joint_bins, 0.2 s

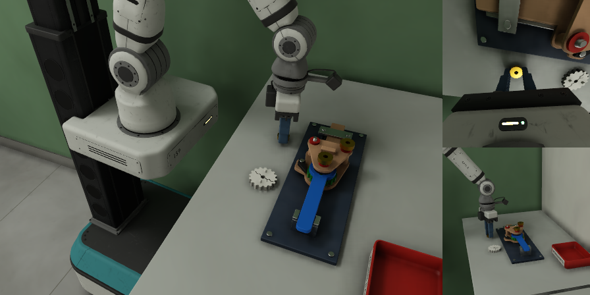R joints -5 9 133 0 38 -15, 419 31 19, 0 0 -100, 34 -94 0, 25. Torso joints 350. Base. Camera 629 -633 562, -37 66 -65, 88 48 -1

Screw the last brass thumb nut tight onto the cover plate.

128 129 128 128 127 128 3 128 128 128 128
